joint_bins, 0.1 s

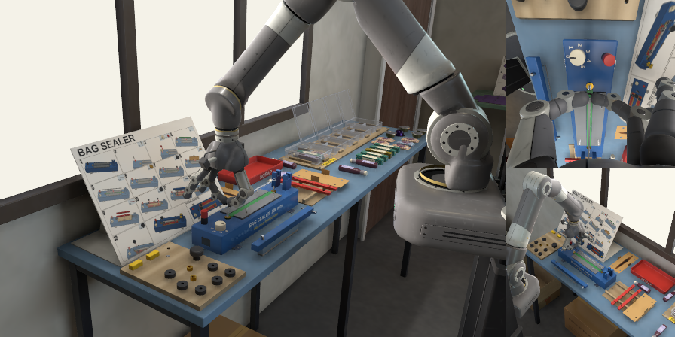R joints 3 34 -2 108 -11 46 2, 581 -42 86, -1 0 -100, 94 -33 -1, 2, tips 0 -15 158, 30 115 165, 0 10 160, -30 115 165. Torso joints 770. Base. Camera 195 1032 595, 27 -90 -34, -96 -29 3

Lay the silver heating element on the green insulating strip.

128 129 128 128 129 126 128 0 128 128 128 128 128 128 128 128 128 128 128 128 128 128 128 128
